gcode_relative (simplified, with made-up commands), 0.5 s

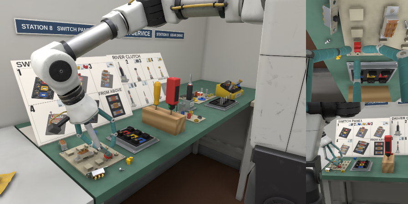R 452 -57 44, -7 -45 -89, 78 -58 23, 25, tips 0 -19 199, 16 9 199, -16 10 200. Camera 32 340 377, 52 -80 -30, -83 -55 4

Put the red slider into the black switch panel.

G91 G1 X0.6 Y0.0 Z-10.4 A0.0 B0.0 C-0.4 S25.1
